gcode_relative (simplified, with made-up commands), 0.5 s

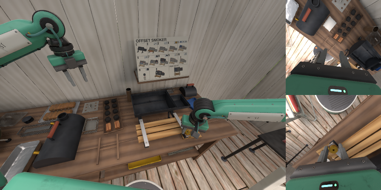R 427 -214 164, 1 0 -100, 20 98 0, 36. L 478 337 437, 0 0 -100, 76 -65 -1, 42. Base. Head 6 41. Camera 139 9 676, 75 8 -66, 10 -99 0

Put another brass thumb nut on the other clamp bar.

T1 G91 G1 X41.5 Y-50.8 Z5.9 A-0.1 B0.1 C-7.5 S36.2
T2 G91 G1 X-0.1 Y0.5 Z-0.1
